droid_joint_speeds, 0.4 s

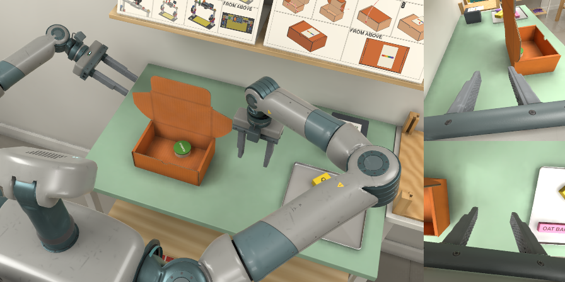R joints 112 46 -109 110 -77 81 -114, 568 -246 114, 0 0 -100, -8 -100 -1, 67. L joints 74 49 -68 75 135 -73 -73, 691 211 142, 0 -88 -47, -100 0 0, 57. Torso joints 610. Base. Camera -221 -387 1157, 60 20 -78, 34 -94 1

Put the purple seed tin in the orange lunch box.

[-0.01, 0.40, -0.10, -0.32, -0.08, 0.07, -0.61, 0.47, 0.00, 0.00, 0.00, 0.00, 0.00, 0.00, 0.00, 0.56, -0.002, 0.000, 0.000, 0.000]
